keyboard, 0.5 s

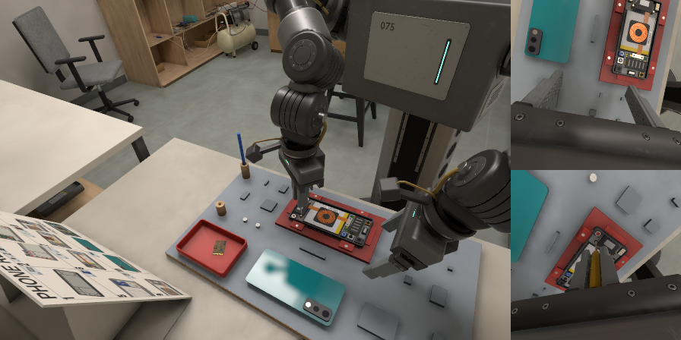R 47 461 434, 0 100 0, -29 0 96, 13. L 169 451 296, -38 88 27, 55 -1 84, 94. Camera 552, -7 65 76, 99 10 0

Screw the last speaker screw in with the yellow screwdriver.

R> a1 f6 e18 x13
